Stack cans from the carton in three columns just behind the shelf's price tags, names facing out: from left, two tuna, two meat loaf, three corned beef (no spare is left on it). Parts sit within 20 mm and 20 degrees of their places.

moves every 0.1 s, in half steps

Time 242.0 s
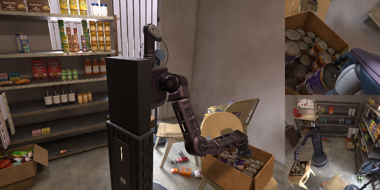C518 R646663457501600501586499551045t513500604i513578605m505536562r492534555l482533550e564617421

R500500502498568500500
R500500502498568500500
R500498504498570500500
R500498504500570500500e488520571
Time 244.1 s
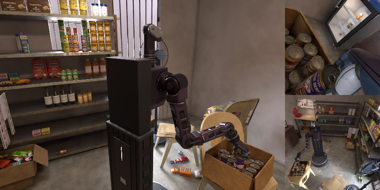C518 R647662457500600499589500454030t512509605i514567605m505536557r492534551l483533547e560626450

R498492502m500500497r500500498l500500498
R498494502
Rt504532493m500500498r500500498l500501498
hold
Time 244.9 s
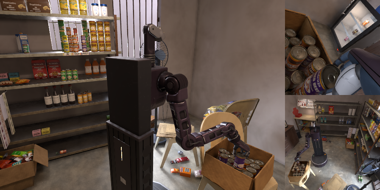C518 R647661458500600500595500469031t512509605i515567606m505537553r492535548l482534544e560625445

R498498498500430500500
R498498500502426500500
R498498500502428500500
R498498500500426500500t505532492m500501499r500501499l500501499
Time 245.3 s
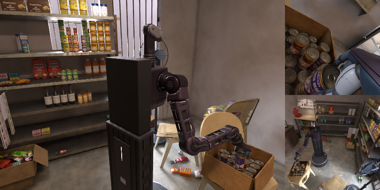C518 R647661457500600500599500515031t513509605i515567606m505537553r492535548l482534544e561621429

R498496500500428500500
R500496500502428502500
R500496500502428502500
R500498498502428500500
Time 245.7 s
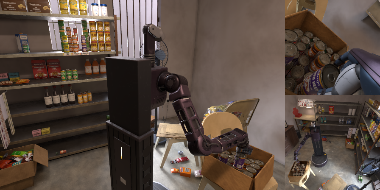C518 R647661457500600500581500558031t515509605i515567606m505538552r492536547l482535543e569611414

R500498498500428500500
R500498500500426500500
R500496500500430500500
R500496500502438500500
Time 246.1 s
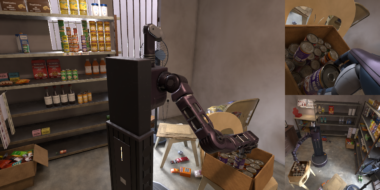C518 R647661457500600499546500589031t515509605i515567606m505538552r492536547l482535543e579603409

R500500500502454500500
R498508502500472500500
R498514502500488502500t500516498i500484497
Rt500499500i500499500
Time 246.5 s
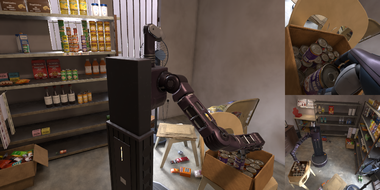C518 R647662457500600500526500597031t515509605i514567605m505538552r492536547l482535543e583601412

R498502500500500500500t500498500i500502500
Rt500496500i501504500
Rt499491499i500510500m500499502r500500501l500500501
Rt499493500i499510500m500500505r500499505l500499504
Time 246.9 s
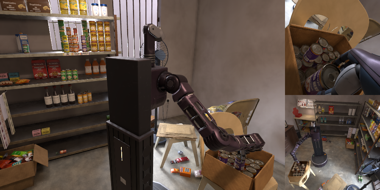C518 R647663457500600500526500597037t515505605i515571606m505538553r492536547l482535543e583602412

Rt498497500i498505500m500500505r500499504
Rt499501500i499500500m500500505
R500498502t499502500i499498500m500500504r500498503l501498503
Rm500499504l501499503
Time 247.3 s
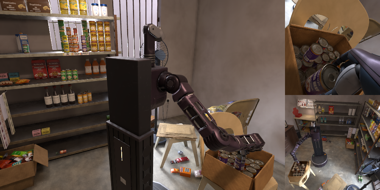C518 R647663457500600500526500597045t513500604i513578606m505537559r492535551l482534546e583602412

R500482502t500495500i500505500m500499503
R498456500500502502500t500495500r500500502l500500501
R498444496503512510500t500495500i500505500l500500501
R497458492506530522500
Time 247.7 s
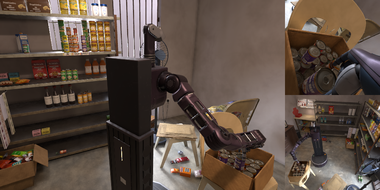C518 R647658457499600500527500596050t513496604i513582606m505536562r492533554l482532549e584599409

R499480488513546531500i500501500r500501501
R497494486517554535500
R497500484521556534500
R495502484523556532500
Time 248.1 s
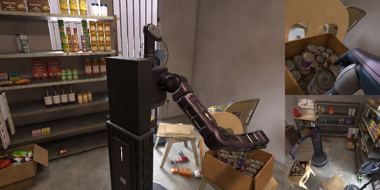C518 R646654454480597515557499582053t513495604i513584606m505536562r492534555l482532550e581600408

R495502484525558530500
R493500485529558528500
R492500483532556525500
R492502483534556521500
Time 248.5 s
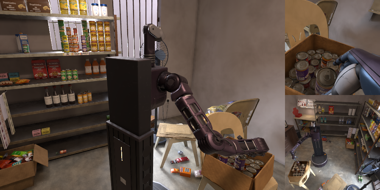C518 R645654452473587542583500555053t513495604i513584606m505536562r492534555l482532550e574603407

R490502483536556519500
R489502485537558515500
R489502485539556513500
R486506483539558509500
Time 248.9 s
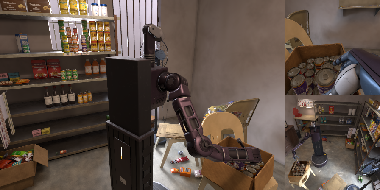C518 R643654450485571569598500521053t513495604i513584606m505536562r492534555l482532550e562609408

R486512479541556504500
R480520476540556501500
R477528470540556497500
R475536466540558493500
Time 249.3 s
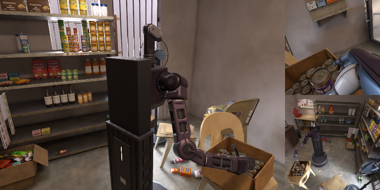C518 R641656445513550586599500484053t513495604i513584606m505536562r492534555l482532550e548617416

R475538466537554489500
R475536472531548489500
R482526481521534492500
hold
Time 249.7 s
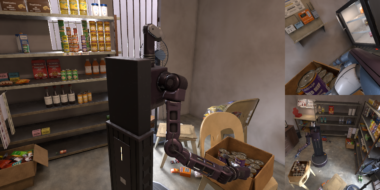C518 R637662439543530585589500455053t513495604i513584606m505536562r492534555l482532550e540624431

R498504500
hold
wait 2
Ri501501500m500500504
Rt500498499i503503499m499504519
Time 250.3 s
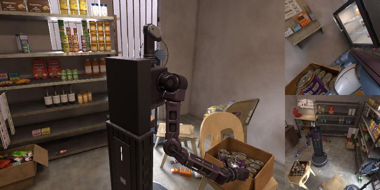C518 R637663439545528585588500453053t513495604i513584606m505536563r492534555l482532550e540624433

Rt500496499i505505499m499524537
Rt500495499i506505499m500544537
Rm501544523
Rm501532506
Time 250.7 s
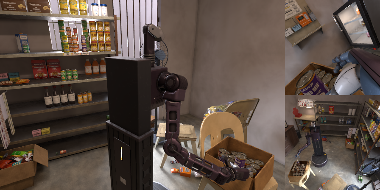C518 R637663439545528585588500453074t513490603i519588605m504566603r492534555l482532550e540624433

Rm501516500
hold
R503500506500502500500t500503501i500497501m500499500
R513508529500506498500t500507502i500496501m500494500
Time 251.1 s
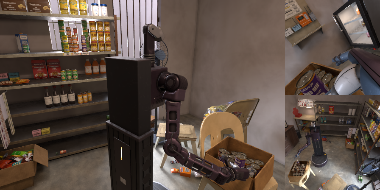C518 R637663439545528584588500453081t513490603i520589605m505589605r492534555l482532550e540624433

R523518556500512498500t500503501i500497501m500497500
R528522572500514500500t500510502i500494501m500494500r499500499
R530520572500514500500t500499500i500501500m500501500r499500500
R529514562i500501500
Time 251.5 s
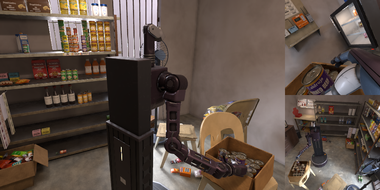C518 R643666450552528581584500446072t513498606i520583606m505583605r491534555l482532550e543626443

R526508550t500501499i500498499m500495500
R517502531i500497500m500495500
Ri500497500m500495500
Rt499503500i500496500m500495500
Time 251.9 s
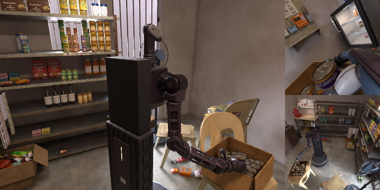C518 R647667457553528580583500445070t513499605i520582606m505580605r491534555l482533550e546627448

Rt499504500m500495500
Rt500504500m500495500
Rt500504500i500497500m500495500
Rt500504500i500497500m500495500
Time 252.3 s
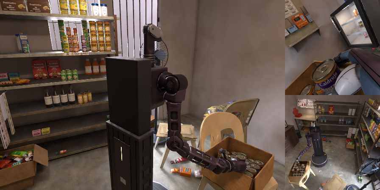C518 R646667457553528580583500445061t513503605i520577606m505574605r491534555l482533550e546627448

Rt500504500i500497500m500495500
Rt500504500i500497500m500495500
Rt500504500i500497500m500499500
Rt500504500i500497500m500501500
Rt500499500i500497500
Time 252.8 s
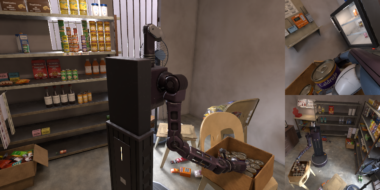C518 R646667457553528580583500445051t513508605i520572606m505571605r491534555l482533550e546627447

Ri500497500
Ri500496500
hold
Ri500496500
Rt500506500i500498500m500497500
Rt501518498i500493499m500491498r500500498l500501498
Rt502529495i499488498m500486497l500500498
R500496502t502529493i499485497m500486496r500500497l501500498
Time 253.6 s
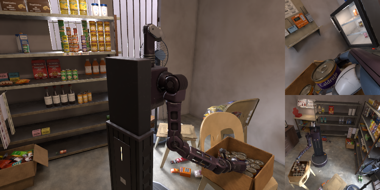C518 R646667457553528580583500445046t513510605i520568605m505569605r491534554l482533549e546627447

R500476502t502531493i499483497m499483496l501500498
R500448502i499483497r500500498
R499412506498498500500r500500498l500500498
R499388516498492500500t504531492r500500498l500500498e476468366
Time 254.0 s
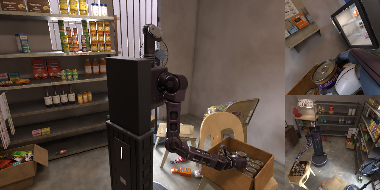C518 R647662457553528580583500445045t511510605i520566605m505568605r491534552l482533547e542626442

R496376549500476498500e502460357
R491382581504460498500m500485496r500501498l500501498e524470410
R491390601504452500500e538488471
R491392609502448502500e555492485
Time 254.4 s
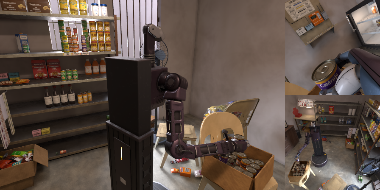C518 R645638469536528589593499463045t512510604i520566605m505568605r492534549l482534544e543621424

R493392609500446502500r500501498l500501499e575488483
R495396607500446500500e591484486
R495392609502444500500e606478493
R493394609502446500500
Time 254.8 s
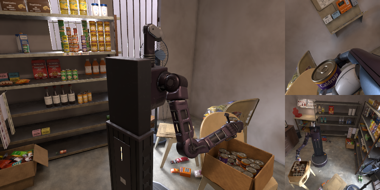C518 R644621487507529596600499492045t512510604i520566605m505568605r492535548l482535543e558619421

R491390607500448500500
R489388603500450500500
R482382598500454500500
R476380590502460500500
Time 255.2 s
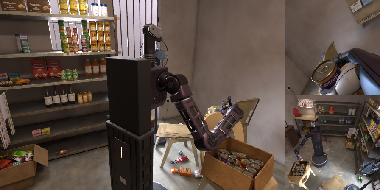C518 R641598509472529592596500529045t512510604i520566605m505568605r492535547l482535543e580612425

R467376581502466500500
R462372574502472500500
R453366564500478500500
R449366557500484500500
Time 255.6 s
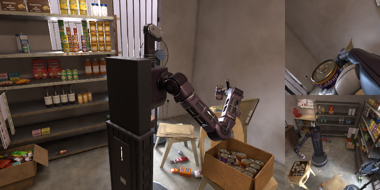C518 R633576524455529585589500547045t512510604i520566605m505568605r492535547l482535543e596603433

R442362549502488500500
R439364541502492500500e560442563
R437364538502494500500e559430559
R435364536e562408547
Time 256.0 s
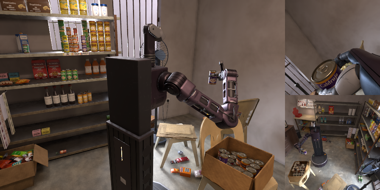C518 R623551532450529582586500552045t512510604i520566605m505568605r492535547l482535543e609592444

R433366534e563382529
R433368534500498500500e555372529
R433368532e543364536
R433366534500496500500e532358539
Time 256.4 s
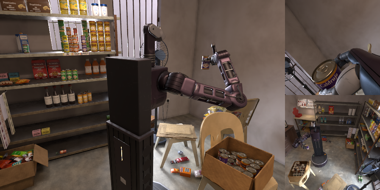C518 R610526539449529581585500553045t512510604i520566605m505568605r492535547l482535543e619568451

R433366534t505531492r500501499
R433366534
R431366536502498500500e491348531
R431366536502498500500e479336508
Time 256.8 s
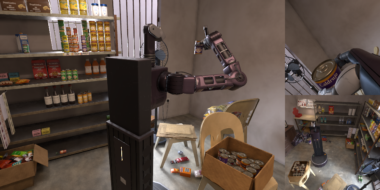C518 R598502547448529580584500555045t514510604i520566605m505567605r492536547l482535543e621543462

R434366530502498502500e466346505
R434370528e455374536
R442386531e451392532
R452408526e454416526
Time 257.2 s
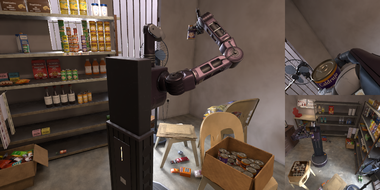C518 R587478553447529580583500556045t514510604i520566605m505567605r492536547l482535543e614517466

R471444515t502531492e471452515
R486474503502498500500
hold
hold
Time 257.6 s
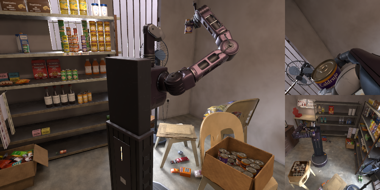C518 R583471554446528579583500556045t513510604i520566605m505567605r492536547l482535543e610511468

hold
hold
R494498501
R492498501
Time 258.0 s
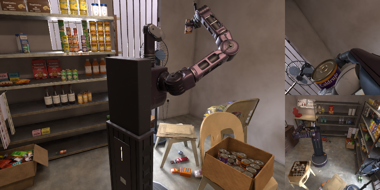C518 R583471555446528579583500556045t513510604i520566605m505567605r492536547l482535543e610511468

hold
hold
hold
hold
B501502501
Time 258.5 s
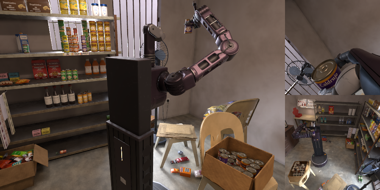C518 R583471555446528579583500556045t513510604i520566605m505567605r492536547l482535543e610511468

B502507504
B504514507
B506521510
Rt501531492 B508527513
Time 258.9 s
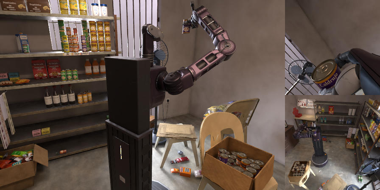C518 R579471560445528579582500558045t513510604i520566605m505567605r492536547l482535543e607510475

R496500502 B509533516
B510539519
B512544521
B513549524
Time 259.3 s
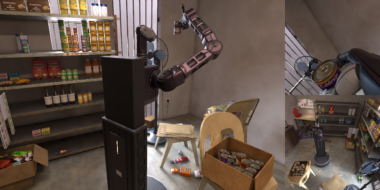C518 R566471577441528576579500562045t511510604i520566605m505568605r492536547l482535543e599510494

Rt504531492 B514554526
B515558529
B517561530
B518566532
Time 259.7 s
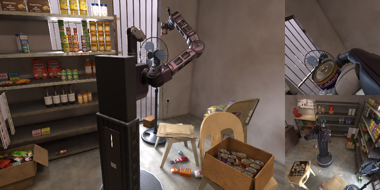C518 R544471603435528571573500568045t511510604i520566605m505568605r492536547l482535543e584510522

B518569533
B518572535
B519573536
Rt505531492 B519575536
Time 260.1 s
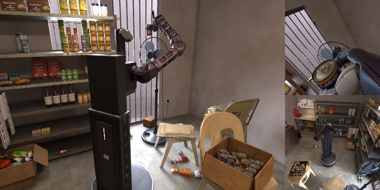C518 R515471632428528564566500575045t511510604i520566605m505568605r492536547l482535543e562511555

B519575537
B519576537
B520577537
B520574536
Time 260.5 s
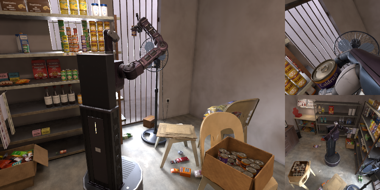C518 R481471659422528556558500581045t513510604i520566605m505568605r492536547l482535543e536511587

B520574537
B519572536
B517569533
B517568532
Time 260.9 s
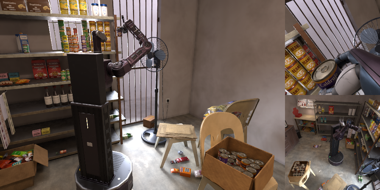C518 R446471682417528548550500587045t513510604i520566605m505568605r492536547l482535543e508511616

B516563530
B516560529
B515554527
B514549525
